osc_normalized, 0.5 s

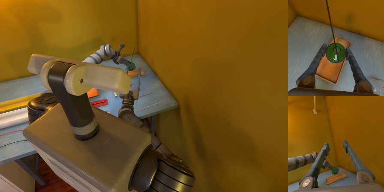R 513 177 283, 78 30 55, 40 -92 -6, 50. L 816 401 82, 63 -35 -69, -48 -88 0, 67. Camera -140 -273 818, 64 37 -68, 50 -87 -1

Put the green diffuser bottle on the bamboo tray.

[0.000, 0.000, 0.000, 0.000, 0.000, 0.000, 0.20, 0.021, -0.024, -0.227, 0.000, 0.000, 0.000, 0.06]
